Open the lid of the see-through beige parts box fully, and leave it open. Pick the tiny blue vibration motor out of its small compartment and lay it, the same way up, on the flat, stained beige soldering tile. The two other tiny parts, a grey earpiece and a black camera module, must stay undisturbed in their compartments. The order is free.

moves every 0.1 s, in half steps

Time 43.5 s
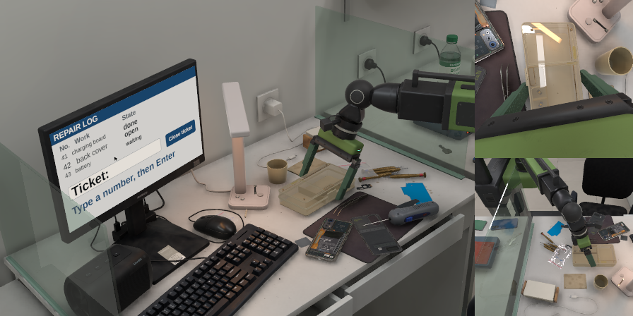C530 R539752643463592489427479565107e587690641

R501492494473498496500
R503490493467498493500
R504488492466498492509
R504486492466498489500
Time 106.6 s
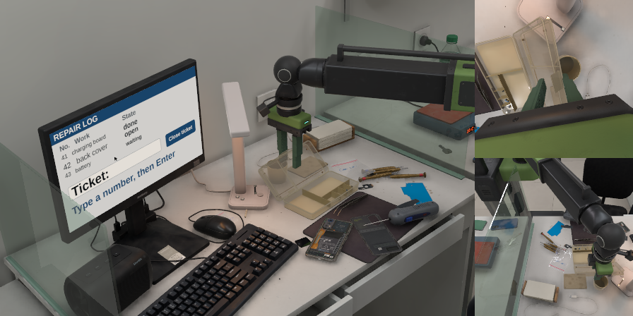C530 R520743661500600500428500570036e544676653

R491500508
R491500508
R493500507
hold
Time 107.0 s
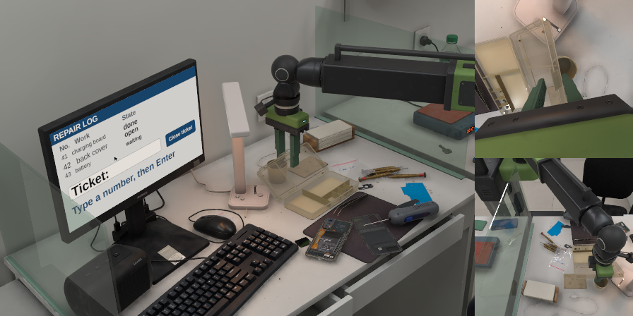C530 R519743662500600500428500570036e543676654

hold
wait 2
R500494500
R500482500e498482501
R500464500e498466501
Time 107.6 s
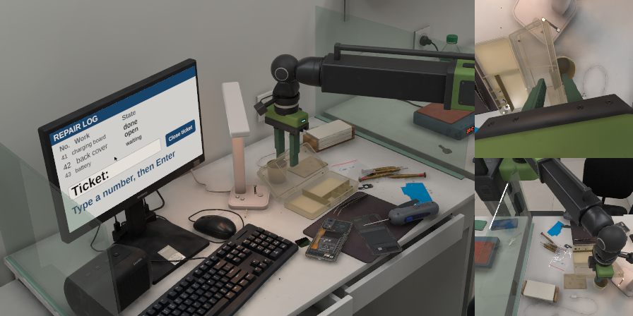C530 R519742663500600500428500570036e543675654

R500446500e498452501
R500434500e498442501
R500434500e498438501
R500442500e498442501
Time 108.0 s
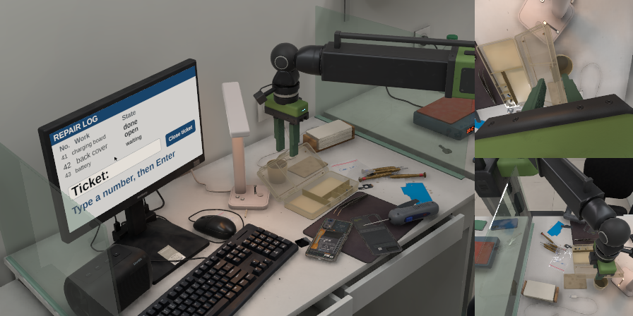C530 R519734663500600500428500570036e543667654

R500460500e498460501
hold
hold
hold
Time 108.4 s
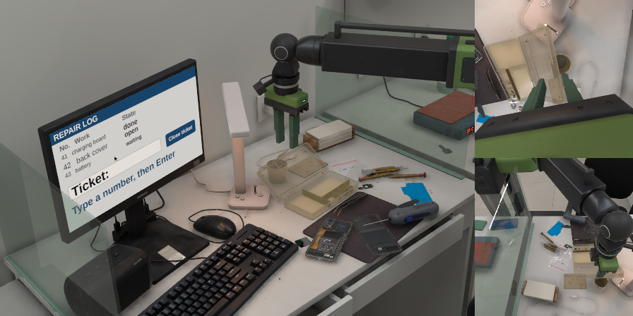C530 R519729663500600500428500570036e543662654

hold
R523500480498502501484
R546500462495504503500
R566498448493506504500
R573498444
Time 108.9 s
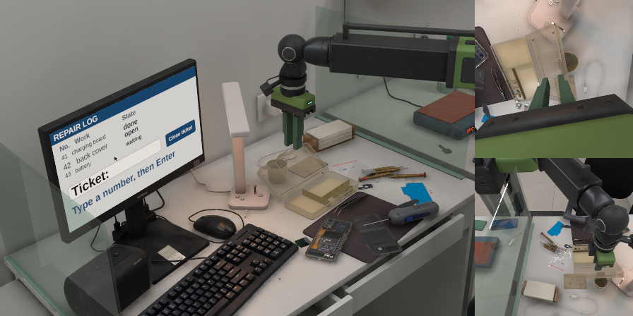C530 R524729658498600499430500571020e549662651

R573500444496504505500
R572500442496504505500
R573500444
R573498444497504502500
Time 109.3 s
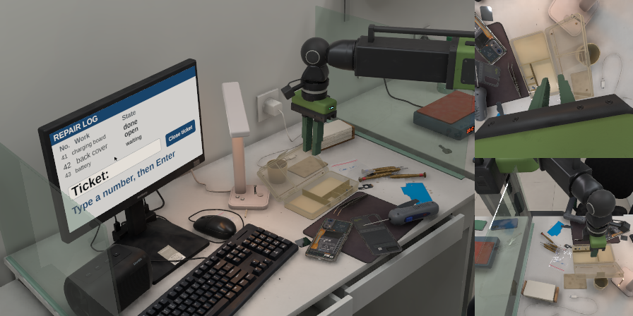C530 R534729651496600497431499572020e562662644

R573498444497504502500
R576498441495504503500
R588498434493504504500
R597498425493506504500
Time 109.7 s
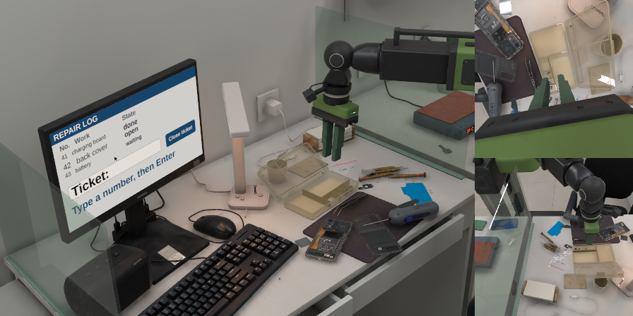C530 R547729640493600495433499574020e576662636

R588498431492506506500
R567498445493506504500
R541498468495504503500
hold
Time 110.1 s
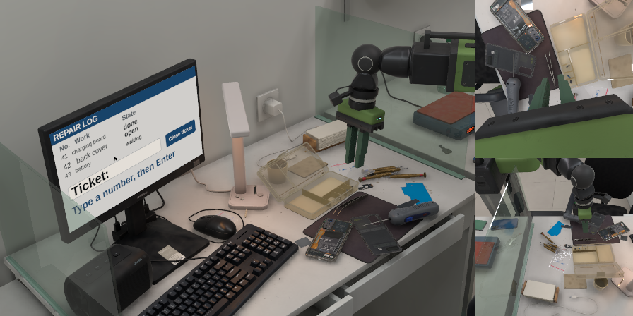C530 R559728631490599492435499576020e590662629

R508500494498502501500
hold
hold
hold
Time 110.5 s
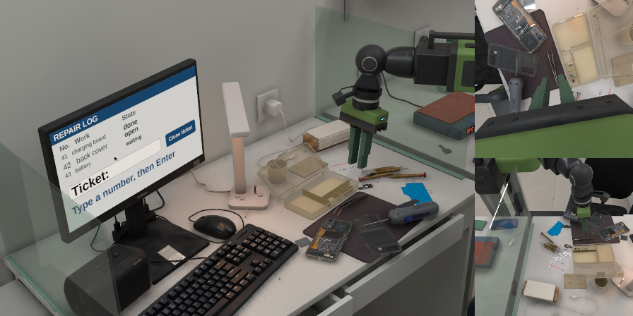C530 R560728630489599491436500577020e591662629

R500504500
R500514500e498516501
R500532500e498532501
R499550498e497546499
R499568498e496558498
